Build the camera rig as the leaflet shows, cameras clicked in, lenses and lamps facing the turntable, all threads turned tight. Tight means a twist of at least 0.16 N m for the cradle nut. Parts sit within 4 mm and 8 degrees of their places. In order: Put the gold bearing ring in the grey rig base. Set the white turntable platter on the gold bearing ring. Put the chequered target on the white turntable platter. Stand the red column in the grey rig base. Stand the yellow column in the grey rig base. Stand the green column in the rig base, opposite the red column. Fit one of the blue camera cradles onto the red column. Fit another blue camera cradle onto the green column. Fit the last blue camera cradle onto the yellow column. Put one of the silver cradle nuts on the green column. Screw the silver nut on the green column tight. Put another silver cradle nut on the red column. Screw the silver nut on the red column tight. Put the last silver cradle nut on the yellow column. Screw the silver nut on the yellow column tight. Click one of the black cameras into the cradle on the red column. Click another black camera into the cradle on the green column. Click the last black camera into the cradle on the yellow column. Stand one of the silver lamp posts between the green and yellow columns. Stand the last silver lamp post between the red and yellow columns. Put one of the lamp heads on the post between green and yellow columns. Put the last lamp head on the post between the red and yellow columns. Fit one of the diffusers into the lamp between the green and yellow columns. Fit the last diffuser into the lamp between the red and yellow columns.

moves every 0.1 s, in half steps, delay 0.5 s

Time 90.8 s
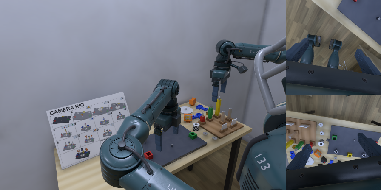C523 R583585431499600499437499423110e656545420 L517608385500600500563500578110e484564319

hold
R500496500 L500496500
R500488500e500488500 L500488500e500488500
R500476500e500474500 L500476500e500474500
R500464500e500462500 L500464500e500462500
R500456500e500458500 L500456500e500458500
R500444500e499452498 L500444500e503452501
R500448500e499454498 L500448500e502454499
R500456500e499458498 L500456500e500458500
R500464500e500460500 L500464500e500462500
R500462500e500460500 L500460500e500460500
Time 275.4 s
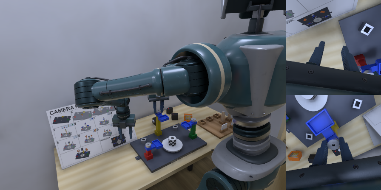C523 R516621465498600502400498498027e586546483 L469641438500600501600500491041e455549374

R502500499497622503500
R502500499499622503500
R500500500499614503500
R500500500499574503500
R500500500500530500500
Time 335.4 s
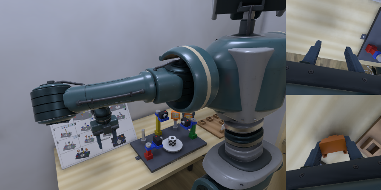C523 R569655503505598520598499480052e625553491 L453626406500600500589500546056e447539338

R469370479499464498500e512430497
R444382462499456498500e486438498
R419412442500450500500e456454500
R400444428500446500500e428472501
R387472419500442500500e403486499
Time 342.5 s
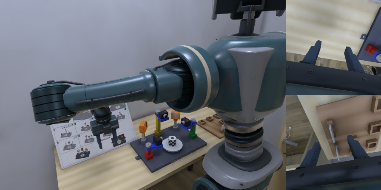C523 R614644466519598509453501588065e665551478 L453626406500600500589500546056e447539338

R499526498501498497460
R500528500
R499522498500500500500
R500514500
R498508501
hold
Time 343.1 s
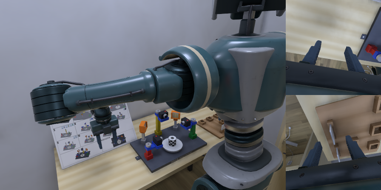C523 R614646466519598509453501588053e665552478 L453626406500600500589500546056e447539338

hold
hold
R500500500500500500478
hold
hold
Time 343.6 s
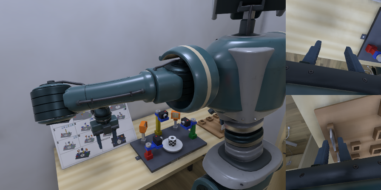C523 R614651466520598509452501588022e662554479 L453626406500600500589500546056e447539338

hold
hold
hold
R500496500
R500486500
R500474500
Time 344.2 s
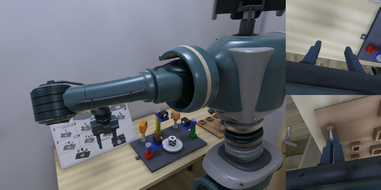C523 R614651466520598509452501588004e662554479 L453626406500600500589500546056e447539338

R500464500
R494450501500502500500
R479432503500504500500
R450422507500514500500e473472523
R416422507499526498500
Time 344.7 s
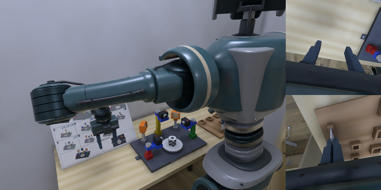C523 R614649466520598509452501588003e663554479 L453626406500600500589500546056e447539338

R389430510499536498500
R376442511500542500500
R371452509500546500500
R366456509500548500500
R367460511500548500500
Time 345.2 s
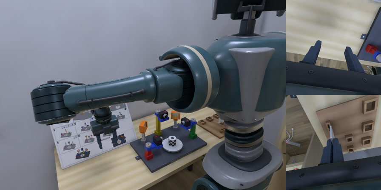C523 R607633467520598508459501591003e663548479 L453626406500600500589500546056e447539338

R367462511501546502500e383488508
R371468511501542502500e388490499
R382480511503534501500
R406496509501524502500
R443512505
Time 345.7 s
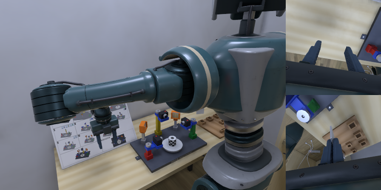C523 R573618469522597499497502600003e633547491 L453626406500600500589500546056e447540338

R476516504501504502500
R493510503
R498504501
hold
hold
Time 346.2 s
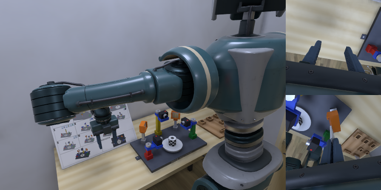C523 R543613471521598492528502596003e606546490 L453626406500600500589500546056e447540338

R502506499
R502512499503500501500
R502518499
R500518500
R500512500
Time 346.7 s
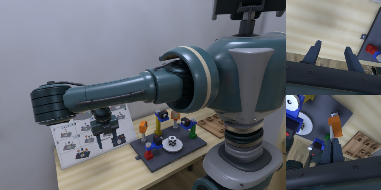C523 R542615471520598493529501596003e603548489 L453626406500600500589500546056e447540338

hold
hold
hold
R500512500
R500522500
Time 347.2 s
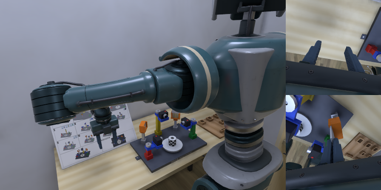C523 R542619471520598494529500596003e603549489 L453626406500600500589500546056e447540338

R500528500
R501528502
R500526500
R500520500
R500512500
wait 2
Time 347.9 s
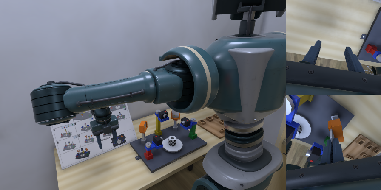C523 R542623471520598494529500596003e603552488 L453626406500600500589500546056e447540338

R500504500498500501513
hold
hold
hold
hold
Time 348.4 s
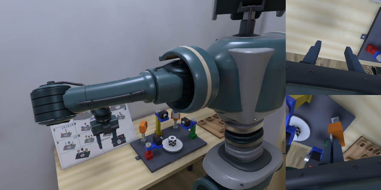C523 R542626471520598494529500596003e602553488 L453626406500600500589500546056e447540338

R500494500
R500486500
R501478502
R504474500
R524470500499496498500
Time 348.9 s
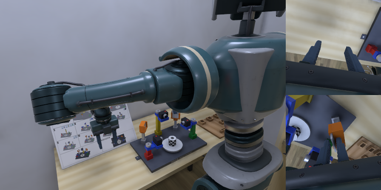C523 R542627471519598493529501596016e602554488 L453626406500600500589500546056e447540338

R551472501500492496500
R589488504499484492500
R621508506497474488500
R637522507497468484500
R640528506496464482500
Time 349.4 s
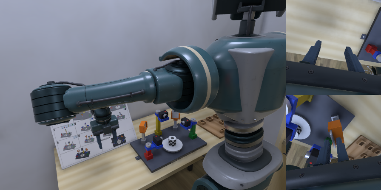C523 R542623471519598493529501596016e603552489 L453626406500600500589500546056e447540338

R643532507498462481500
R641532507500460480500e583492490
R642532509502458479500
R640530510504460479500
R639534508504462481500
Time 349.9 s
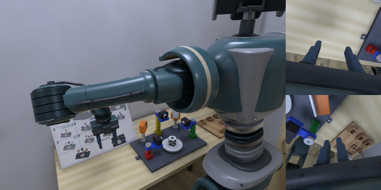C523 R566622473528596496512500599016e621549491 L453626406500600500589500546056e447540338

R633536509503464483500
R622542509505470487500e593516452
R603544509506476489500e582528448
R570540504503486492500
R537532503503494497500
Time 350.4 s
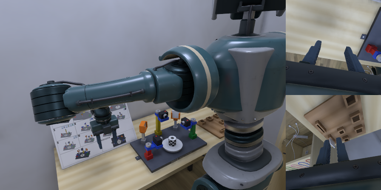C523 R608631475545589512472501596016e649547486 L453626406500600500589500546056e447539338

R512520501
R501506502500500500500
R498500501
hold
R500500500500500500506
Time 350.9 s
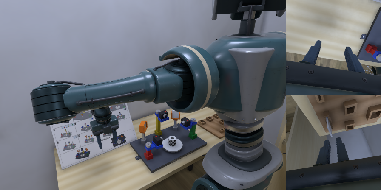C523 R634641477549583525453502588016e666552477 L453626406500600500589500546056e447539338

hold
hold
hold
R500502500
R498514496
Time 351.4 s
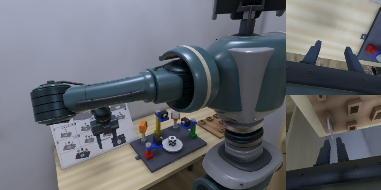C523 R635643477549583525452502588016e666552477 L453626406500600500589500546056e447539338

R498528495501502502500
R498532496
R500526500
R500516500
R500508500
R500504500
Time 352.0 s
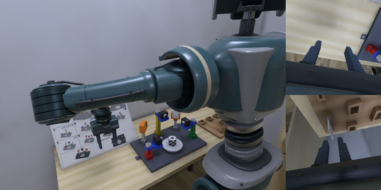C523 R635644477549583525452502588022e665552477 L453626406500600500589500546056e447539338

hold
hold
hold
R500500500500500500478
hold
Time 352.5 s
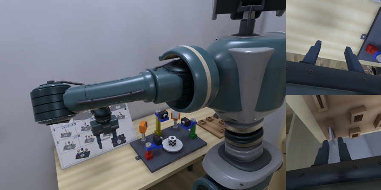C523 R634650477549583525453501588022e663555478 L453626406500600500589500546056e447539338

hold
hold
hold
hold
R500494500
R500484500
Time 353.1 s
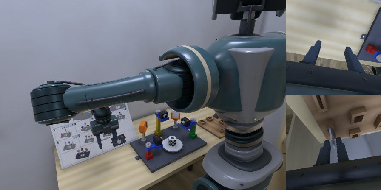C523 R634650477549583525453501588011e663556478 L453626406500600500589500546056e447539338

R500472500
R500460500
R500448500
R500440500
R490432491499504498500
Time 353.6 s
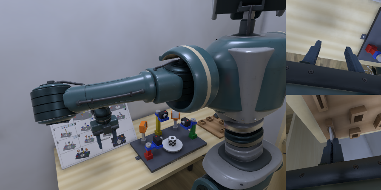C523 R634649477549584525453501588003e663555478 L453626406500600500589500546056e447539338

R472424477499510498500
R446426456500522500500e459492531
R420440433500538500500e412510554
R404458418499550498500e379524562
R397470410499558498500e358510561
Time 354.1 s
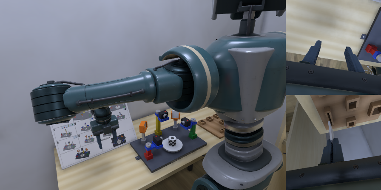C523 R634637476549584525453501588003e668550475 L453626406500600500589500546056e447539338

R394480409499564498500e355498547
R390484411500568500500e372508526
R386488415500570500500
R377488421500574500500
R369488431498576501500
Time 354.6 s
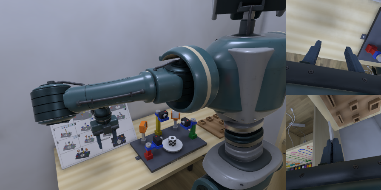C523 R616621461554584509481501598003e654550484 L453626406500600500589500546056e447540338

R362488445499578503500
R359488462501578502500
R356488476500578500500
R354488492500576500500
R352490507501574502500
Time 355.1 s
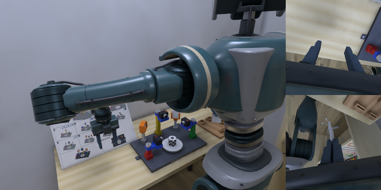C523 R586616439551583477541500591003e623554490 L453626406500600500589500546056e447540338

R353490519501572502500
R354490530501572502500
R357492537501568502500
R357496542501562502500
R363502541501554502500
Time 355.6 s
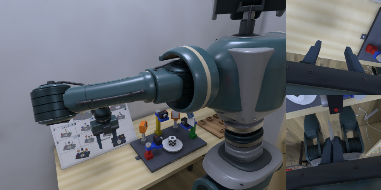C523 R546612433523583449592499540003e603558487 L453626406500600500589500546056e447540338

R377510539501544502500
R408516530501530502500
R443522519503516501500
R472520510
R489512505
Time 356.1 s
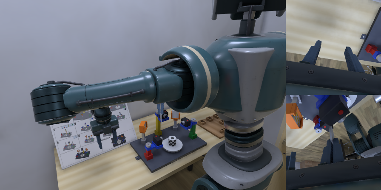C523 R513610441495583444599499489003e591558483 L453626406500600500589500546056e447540338

hold
hold
hold
R499506503
R497512503500502500500
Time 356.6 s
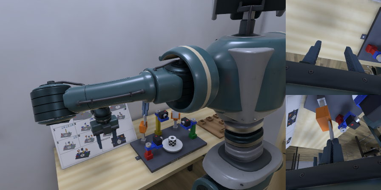C523 R496614446485583447596499471003e579559476 L453626406500600500589500546056e447540338

R499518503
R500520500
R500514500
hold
hold
hold
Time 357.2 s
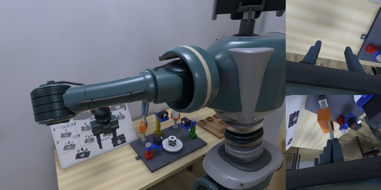C523 R496616447484584447596499470003e579560475 L453626406500600500589500546056e447540338

R500510500
R500522500
R500528500
R500528500
R500524500
R500520500
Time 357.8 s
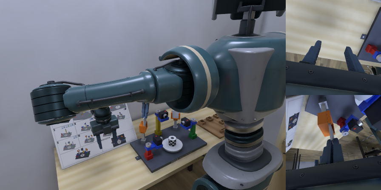C523 R496618447484584447596499470003e578561475 L453626406500600500589500546056e447540338

R500512500
hold
hold
R500506500500500500513
hold
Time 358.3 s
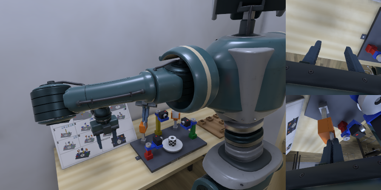C523 R496625447484583447596499470003e578564473 L453626406500600500589500546056e447540338

hold
hold
hold
R500496500
R501488502
R501478502
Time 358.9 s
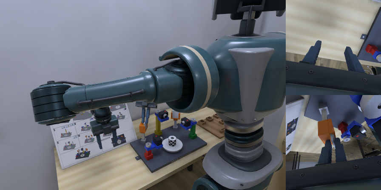C523 R496626447484583447596500471014e578565473 L453626406500600500589500546056e447540338

R503470501
R508456503502500499500
R520446511504500498500
R549444531509500496500
R578450548515500495500
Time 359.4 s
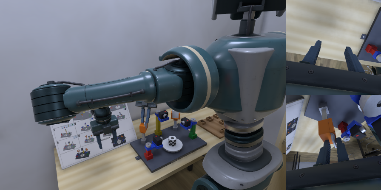C523 R496624447484584447596500470016e578563473 L453626406500600500589500546056e447540338

R600462563521500493500
R611478567525498491500
R614490570526498490500
R614494570529500492500
R615496572529500492500e592458520
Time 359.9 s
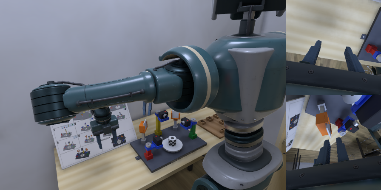C523 R503612451485586452595500470016e588555482 L453626406500600500589500546056e447540338

R615496572528500490500
R615498572528500490500
R611502569526500490500
R599510561521498493500
R584518550515498495500
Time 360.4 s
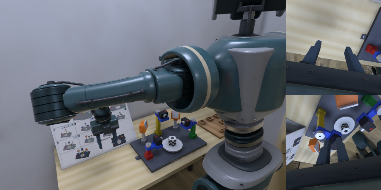C523 R528607467491595471596500470016e608547490 L453626406500600500589500546056e447540338

R554522533509500496500
R527524516
R509516505
hold
hold
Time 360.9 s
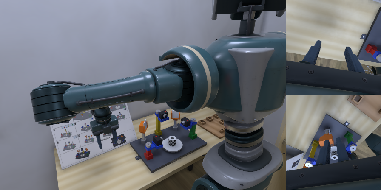C523 R558608485498600494596500471016e632539491 L453626406500600500589500546056e447539338

hold
hold
hold
hold
hold
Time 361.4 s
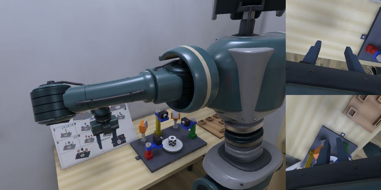C523 R565612490500600499596500471016e639541490 L453626406500600500589500546056e447539338

hold
hold
hold
hold
hold
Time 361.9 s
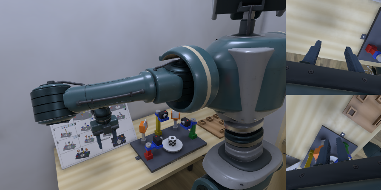C523 R565612489500600498596500471016e639541490 L453626406500600500589500546056e447539338

hold
hold
hold
hold
hold
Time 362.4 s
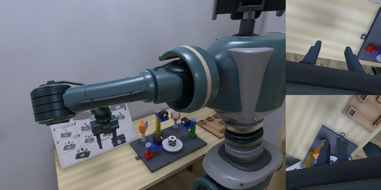C523 R565612489500600498596500471016e639541490 L453626406500600500589500546056e447539338

done
